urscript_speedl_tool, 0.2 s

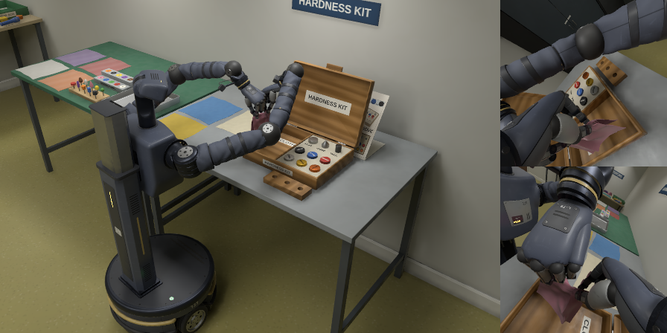R 65 917 1862, -14 98 -16, -76 0 65, 0, tips 16 38 125, 17 53 126, 6 45 63, -10 43 55, -22 42 51. L 18 917 1807, 13 98 16, -76 0 65, 0, tips 14 -37 125, 17 -51 126, 6 -45 63, -10 -43 56, -22 -42 51. Base. Camera 1123, -1 55 84, 100 1 0

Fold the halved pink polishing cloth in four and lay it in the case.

speedl(in_tool([-0.004, 0.024, 0.000, 0.00, 0.00, 0.00]), a=5) # right
rq_move(255) # right
set_thumb([0.000, 0.000, 0.000]) # right
set_index([0.000, 0.000, 0.000]) # right
set_middle([0.000, 0.000, 0.000]) # right
set_ring([0.000, 0.000, 0.000]) # right
set_little([0.000, 0.000, 0.000]) # right
speedl(in_tool([-0.003, 0.019, 0.002, 0.00, 0.00, 0.00]), a=5) # left
rq_move(255) # left
set_thumb([0.000, 0.000, 0.000]) # left
set_index([0.000, 0.000, 0.000]) # left
set_middle([0.000, 0.000, 0.000]) # left
set_ring([0.000, 0.000, 0.000]) # left
set_little([0.000, 0.000, 0.000]) # left
set_base([0.000, 0.000, 0.00])
